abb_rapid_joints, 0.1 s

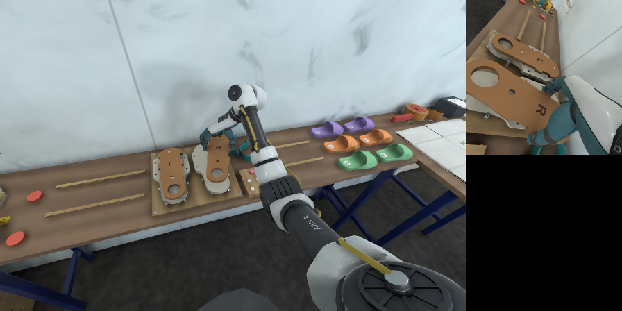R joints 51 20 77 52 -103 -52, 600 -286 86, 0 1 -100, 49 87 1, 86, tips 15 -2 125, 24 98 126, 6 100 125, -10 43 56, -22 42 51. Torso joints 272. Base. Head -30 40. Camera 113 -46 583, 60 -38 -71, -49 -87 5
MoveAbsJ [50.8,20.4,76.9,51.8,-103.1,-52.2], vmax, fine, tool0;
g_MoveTo 86.4;
Set_thumb [15.2,-2.2,124.5];
Set_index [23.8,98.2,125.7];
Set_middle [6.3,100.1,125.2];
Set_ring [-10.0,42.6,56.0];
Set_little [-21.8,41.8,50.8];
Set_torso [271.9];
Set_base [0.0,0.0,0.0];
Set_head [-29.7,40.0];

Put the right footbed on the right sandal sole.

MoveAbsJ [55.3,17.7,69.6,51.1,-106.2,-61.4], vmax, fine, tool0;
g_MoveTo 71.6;
Set_thumb [16.2,25.6,125.1];
Set_index [23.1,84.8,127.3];
Set_middle [5.7,86.4,125.2];
Set_ring [-10.5,42.1,56.6];
Set_little [-21.1,41.0,51.4];
Set_base [0.0,0.1,0.0];
Set_head [-29.5,40.1];
